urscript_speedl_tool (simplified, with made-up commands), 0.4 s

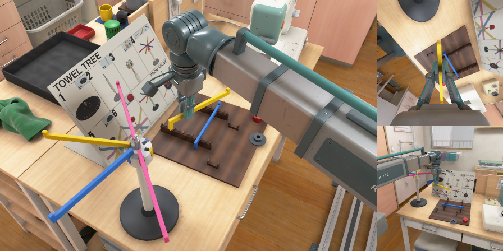R -3 582 574, 1 100 1, -58 0 82, 7. Camera 808, 0 74 67, 100 0 0

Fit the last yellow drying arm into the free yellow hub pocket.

speedl(in_tool([0.145, -0.171, -0.166, 0.00, -0.04, 1.04]), a=5)
rq_move(255)
